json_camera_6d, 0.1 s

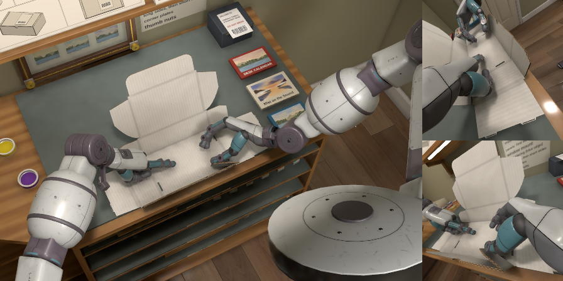R 0 30 1607, -74 62 27, -47 -76 45, 40, tips 22 28 154, 30 88 155, 6 89 154. L -232 121 1606, -13 56 82, -85 36 -38, 0, tips 37 -102 107, 38 -183 112, 7 -50 80. Base. Camera 2261, 3 -52 -85
{"right": {"position": [0.000, 0.030, 1.607], "rotation": [-0.489, -0.208, -0.847, -0.466, -0.759, 0.455], "gripper": 0.040, "thumb": [0.022, 0.028, 0.154], "index": [0.030, 0.088, 0.155], "middle": [0.006, 0.089, 0.154]}, "left": {"position": [-0.232, 0.121, 1.606], "rotation": [0.507, 0.744, -0.436, -0.853, 0.359, -0.379], "gripper": 0.000, "thumb": [0.037, -0.102, 0.107], "index": [0.038, -0.183, 0.112], "middle": [0.007, -0.050, 0.080]}, "base": [0.000, 0.000, 0.000]}

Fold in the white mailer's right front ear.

{"right": {"position": [0.013, 0.020, 1.613], "rotation": [-0.489, -0.208, -0.847, -0.466, -0.759, 0.456], "gripper": 0.041, "thumb": [0.022, 0.026, 0.154], "index": [0.030, 0.088, 0.155], "middle": [0.006, 0.089, 0.154]}, "left": {"position": [-0.235, 0.128, 1.612], "rotation": [0.495, 0.750, -0.438, -0.851, 0.316, -0.420], "gripper": 0.000, "thumb": [0.036, -0.102, 0.108], "index": [0.040, -0.172, 0.125], "middle": [0.007, -0.050, 0.080]}, "base": [0.000, 0.000, 0.000]}
